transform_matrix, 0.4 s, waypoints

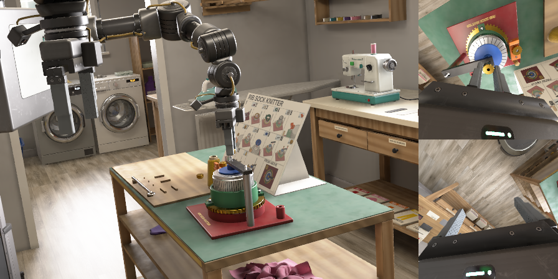R 396 -494 427, 0 0 -100, 0 100 0, 110. L 581 154 197, 0 0 -100, 14 99 0, 24. Base. Camera 676 -1294 557, -10 97 -22, 99 8 -10
right matrix: -1.000 0.000 0.000 0.396 0.000 1.000 0.001 -0.494 0.000 0.001 -1.000 0.427; gripper: 0.110
left matrix: -0.991 0.136 -0.001 0.581 0.136 0.991 0.002 0.154 0.001 0.002 -1.000 0.197; gripper: 0.024
base: 0.000 0.000 0.000

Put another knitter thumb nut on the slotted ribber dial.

right matrix: -1.000 0.000 0.000 0.396 0.000 1.000 0.000 -0.494 0.000 0.000 -1.000 0.427
left matrix: -0.991 0.136 0.000 0.581 0.136 0.991 0.002 0.154 0.000 0.002 -1.000 0.183; gripper: 0.000
